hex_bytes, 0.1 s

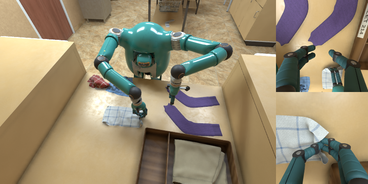R -20 845 503, 11 99 0, 99 -11 -9, 0, tips 0 -4 142, 12 4 144, -12 6 145. L 178 732 541, 0 100 0, -22 0 -98, 35, tips 0 27 146, 12 -25 146, -12 -25 146. Base. Camera 878, -4 77 64, 100 5 0

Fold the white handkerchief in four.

7F8823820800800800FFF800800800800800800800800800800800800800800800B84800800800800800800800800800800800800
